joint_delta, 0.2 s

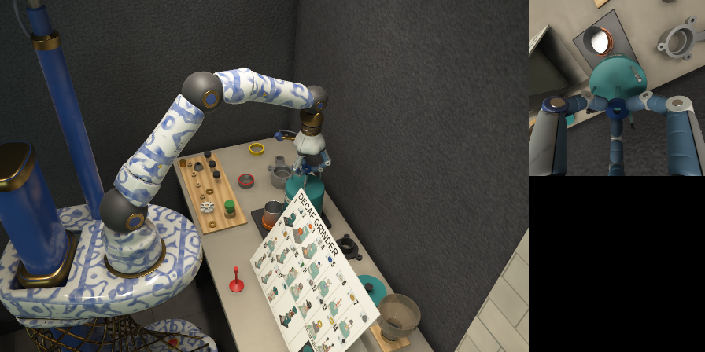R joints -37 40 -15 76 9 66 -25, 546 256 1018, 0 -1 -100, 68 73 -1, 26, tips 0 -21 132, 19 10 132, -18 10 132. Torso joints 576. Base. Camera 330 -799 1957, 6 74 -67, 100 -6 2

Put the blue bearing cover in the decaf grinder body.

R500504501504501492500485t500503499i495498498m504497498 B500500500
